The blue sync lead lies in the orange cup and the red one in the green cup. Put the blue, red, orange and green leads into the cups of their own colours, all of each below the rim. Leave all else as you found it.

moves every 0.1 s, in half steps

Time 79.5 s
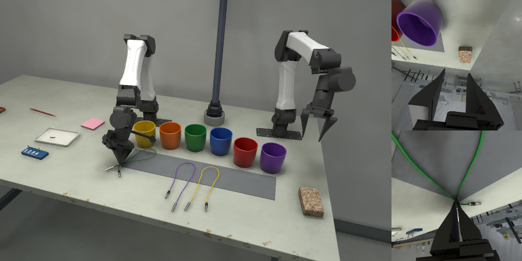C533 R430671450464588470564499423003 L597630438476584452590501457050

R494500517508500503497
R497470523510498503500
R498436529510494503505
R504412526504484501500
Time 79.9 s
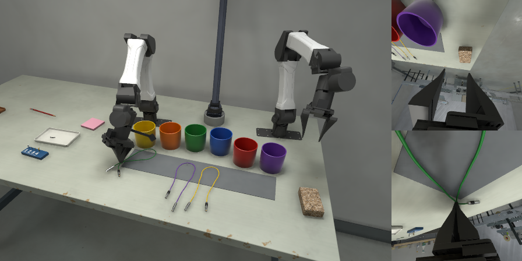C533 R430668450464588470564500423003 L597630438476584452590501457050

R504430526504484501500
hold
R505490523
hold
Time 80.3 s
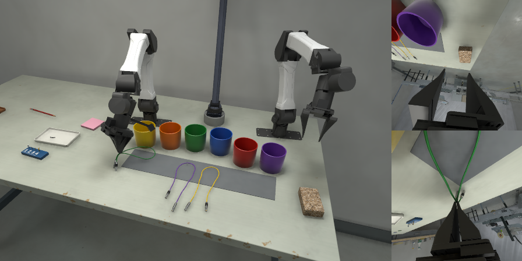C533 R430659452465588468568501426003 L597630438476584452590501457050

hold
hold
hold
R500500500500500500500 L500500500500500500500
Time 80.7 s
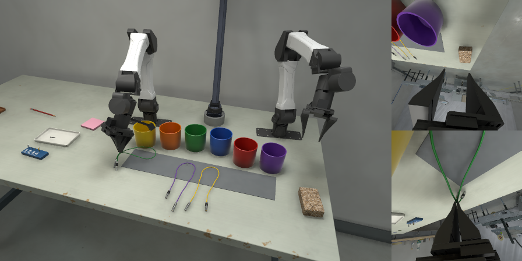C533 R430659453465589469568502427003 L597630438476584452590501457050

hold
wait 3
R504484499498492498500
R506466499494482499500
R512448496486470498500
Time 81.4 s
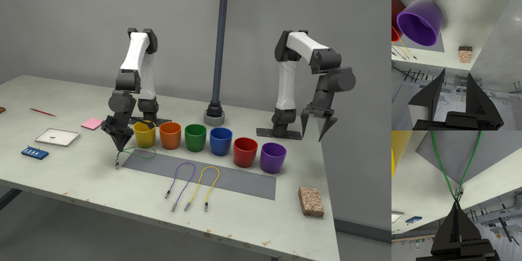C533 R430657453466588466570500429003 L597630438476584452590501457050

R516436496482460499500
R520434497480452499500
R522434501482448499500
R525432504482446499500
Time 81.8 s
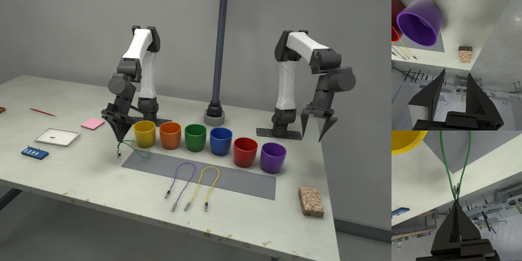C533 R432647452474583451582492443003 L597630438476584452590501457050

R529432508484444498500
R536434509484444498500
R544438508484444498500
R552444509481444497500
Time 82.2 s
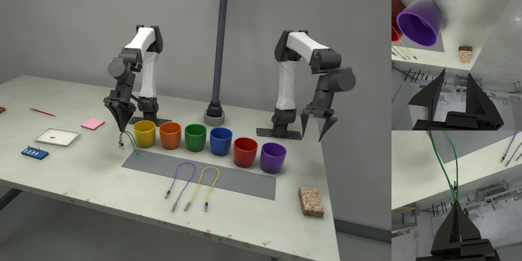C533 R436636453487577438593487465003 L597630438476584452590501457050

R558444508481444497500
R564446507481444497500
R568446506480444499500
R572450508480444499500
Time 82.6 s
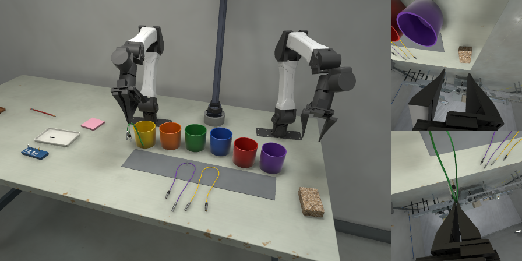C533 R444628453504570429598484489003 L597630438476584452590501457050

R576450509480444499500
R579448503476446499500
R585444498474446500500
R588446495472448500500
